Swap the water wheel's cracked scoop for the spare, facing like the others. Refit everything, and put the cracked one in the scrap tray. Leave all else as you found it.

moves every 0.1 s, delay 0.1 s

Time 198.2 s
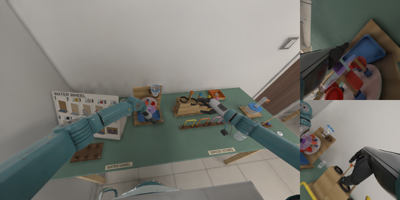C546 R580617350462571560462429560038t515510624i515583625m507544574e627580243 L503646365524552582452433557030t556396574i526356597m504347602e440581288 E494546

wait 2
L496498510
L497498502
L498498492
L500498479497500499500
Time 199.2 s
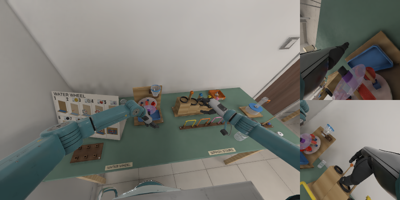C546 R580617349462571560462429560038t515510624i515583625m507544574e627580242 L503645354523555581446438557030t556396574i526356597m504347602e430583285 E494546

L493493488494490485500
L492495490498491484500
L492497491500492483500
L493498492501492483500
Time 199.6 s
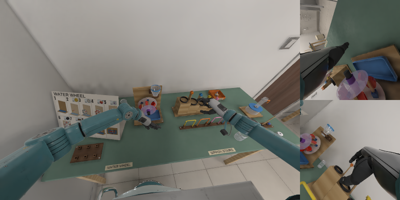C546 R580617349462571560462429560038t515510624i515583625m507544574e627580242 L500642348523557579427456552030t556396574i526356597m504347602e420587279 E494546

L493498493501492483500
L493499493502493483500
L492499493503493483500
L493499492503493483500
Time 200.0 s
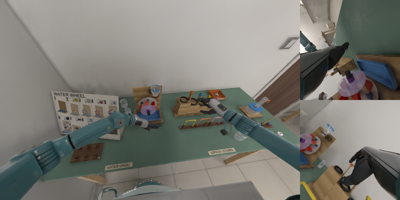C546 R580617349462571560462429560038t515510624i515583625m507544574e627580242 L497641344527549583413477542030t556396574i526356597m504347602e413593269 E494546

L494499493503492482500
L494498492502491483500
L492497491500491484500
L493494490499490485500
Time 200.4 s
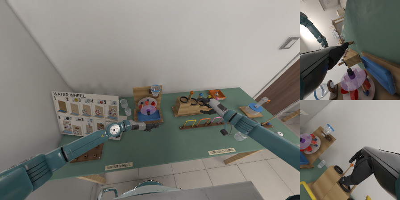C546 R580617349462571560462429560038t515510624i515583625m507544574e627580242 L494640341528539588405499530030t556396574i526356597m504347602e409597259 E494546

L493492488497489486500
L494489488495488487500
L495486487493488488500
L496484486490489490500e470472520
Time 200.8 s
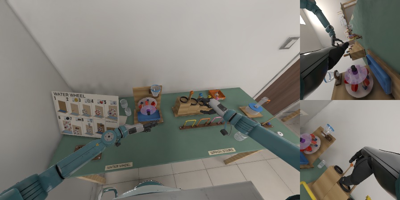C546 R580617349462571560462429560038t515510624i515583625m507544574e627580242 L490637337523538590403519516030t556396574i526356597m504347602e408603248 E494546

L494484486488489492500e475471520
L494485486486489494500e481475517
L495484486485489495500e486478515
L496484486484490496500e489479515
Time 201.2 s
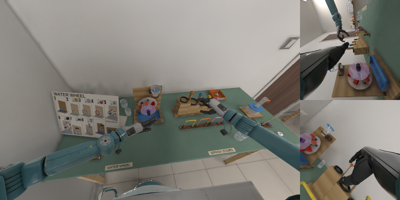C546 R580617349462571560462429560038t515510624i515583625m507544574e627580242 L488630330512551585406534492030t556396574i526356597m504347602e398592255 E494546

L497483487485491497500e491480514
L497486489486493498500
L498488491489495499500
L499492494492497499500
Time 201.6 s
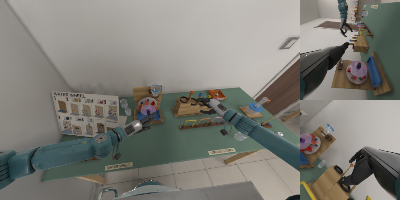C546 R580617349462571560462429560038t515510624i515583625m507544574e627580242 L486624324504569573410535472030t556396574i526356597m504347602e394583261 E494546

L499495497495498500500
hold
hold
hold
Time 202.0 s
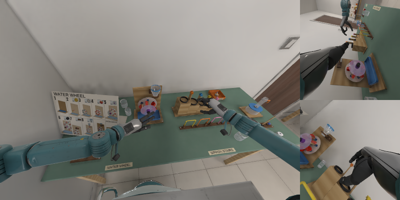C546 R580617349462571560462429560038t515510624i515583625m507544574e627580242 L485622322502574567411532466030t556396574i526356597m504347602e393581263 E494546

hold
hold
L501500500
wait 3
Lt503502501i500502502m500500501
Lt519519511i499510510m500507506
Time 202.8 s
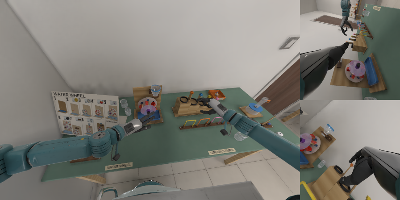C546 R580617349462571560462429560038t515510624i515583625m507544574e627580242 L485622322502574567411532467030t556396574i526356597m504346602e393581263 E494546

Lt521547530i497522520m500522517
Lt499575544i496530522m500536520
Lt456589539i496522514m500536515
Lt442570521i498516508m500522507
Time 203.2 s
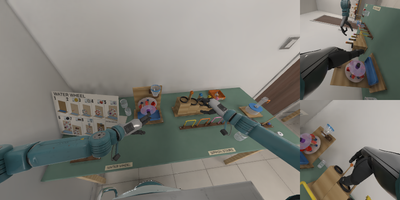C546 R580617349462571560462429560038t515510624i515583625m507544574e627580242 L485622322502574567411532467060t571455613i523384620m504376622e393581263 E494546

Lt460540504m500511502
Lt483519496
Lt491508498
L498497502500498500500t493495500i500506502m500507500
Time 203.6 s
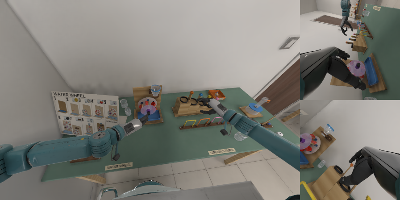C546 R580617349462571560462429560038t515510624i515583625m507544574e627580242 L485622322502574567411532467096t521510624i522394624m504393625e393581263 E494546

L495493503499495500500t496486501i500511501m500512500
L492487506498491500500t499485501i500511501m500512500
L489482509498487501500t500488500i500511500m500512500
L486479510497484502500t500489500i500511500m500512500
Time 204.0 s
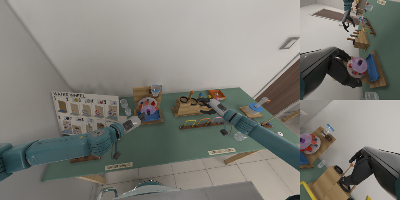C546 R580617349462571560462429560038t515510624i515583625m507544574e627580242 L482618324495576565415531457076t516497625i521406626m504405625e393580264 E494546

L484477512496483502500t500487500i500511500m500512500
L483476513496483501500t500494500i500510500m500512500
L482476513496483501500t500497500i500505500m500505500
L481476514495483501500t500498500i500504500m500505500e507487517
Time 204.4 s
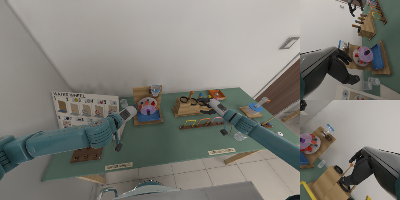C546 R580617349462571560462429560038t515510624i515583625m507544574e627580242 L474608329478579557428527436050t516486625i521419626m504420625e395578269 E494546

L479475516494483501500t500497500i500504500
L477476518494483501500t500493499i500506499m500504499
L476477519493483500500t500499500i500502500m500501500
L473477521491484499500
